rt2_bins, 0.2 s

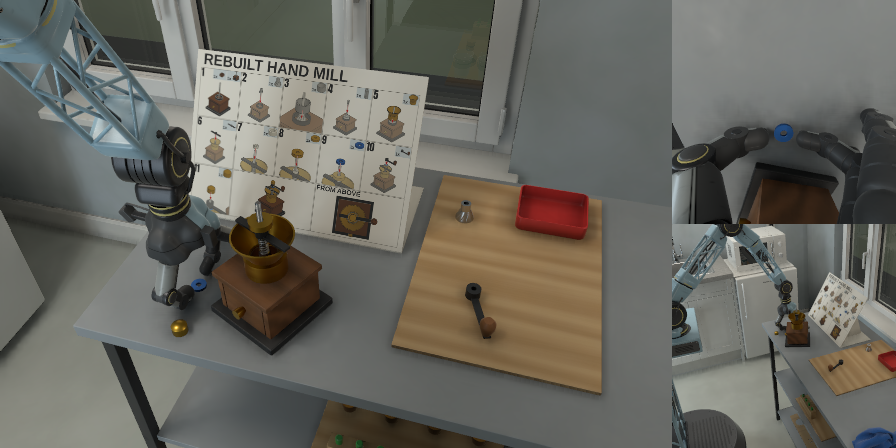R 697 138 10, 9 0 -100, 99 -8 9, 32, tips 0 -30 158, 30 106 171, 0 25 160, -30 100 174. Base. Camera 107 -351 769, 70 28 -66, 35 -94 -3

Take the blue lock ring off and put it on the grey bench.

0 129 128 136 129 140 127 196 128 129 128 128 133 124 128 128 128 128 135 123 128 128 128
